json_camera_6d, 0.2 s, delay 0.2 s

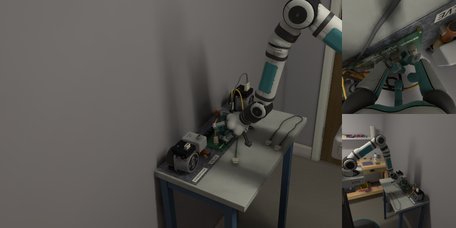R 222 84 1677, -50 44 74, -73 -68 -9, 27, tips 0 11 130, 11 2 141, 16 20 107, -18 22 108, -22 -5 146. Base. Camera 1010, -9 -85 -52
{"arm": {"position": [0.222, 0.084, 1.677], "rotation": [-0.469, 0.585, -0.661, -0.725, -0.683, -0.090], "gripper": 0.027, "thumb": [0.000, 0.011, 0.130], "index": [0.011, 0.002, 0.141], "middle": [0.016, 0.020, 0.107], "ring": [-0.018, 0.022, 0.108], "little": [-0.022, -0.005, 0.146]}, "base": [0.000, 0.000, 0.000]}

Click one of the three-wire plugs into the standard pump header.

{"arm": {"position": [0.222, 0.087, 1.680], "rotation": [-0.472, 0.580, -0.664, -0.729, -0.680, -0.075], "gripper": 0.029, "thumb": [0.000, 0.019, 0.121], "index": [0.001, 0.002, 0.135], "middle": [0.016, 0.022, 0.109], "ring": [-0.016, 0.022, 0.109], "little": [-0.008, -0.007, 0.139]}, "base": [0.000, 0.000, -0.001]}
